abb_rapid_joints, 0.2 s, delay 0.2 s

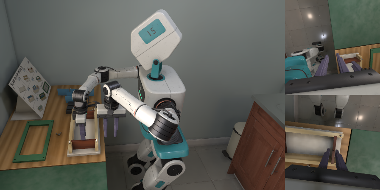R joints 91 -6 -85 66 -91 95 -107, 465 91 103, -1 1 -100, 2 100 1, 24. L joints 148 57 -122 126 -55 87 151, 324 228 229, 2 -5 -100, 100 2 2, 34. Torso joints 325. Base. Camera 372 1125 1004, -18 -84 -52, -98 16 7
T_ROB_R: MoveAbsJ [90.8,-5.9,-84.8,66.1,-90.8,94.8,-106.9], vmax, fine, tool0;
T_ROB_R: g_MoveTo 23.6;
T_ROB_L: MoveAbsJ [147.9,57.2,-121.7,126.2,-55.5,86.6,151.3], vmax, fine, tool0;
T_ROB_L: g_MoveTo 33.6;
Set_torso [324.9];
Set_base [0.0,0.0,0.0];

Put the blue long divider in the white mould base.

T_ROB_R: MoveAbsJ [92.0,3.7,-81.4,71.0,-85.6,99.0,-92.5], vmax, fine, tool0;
T_ROB_R: g_MoveTo 26.6;
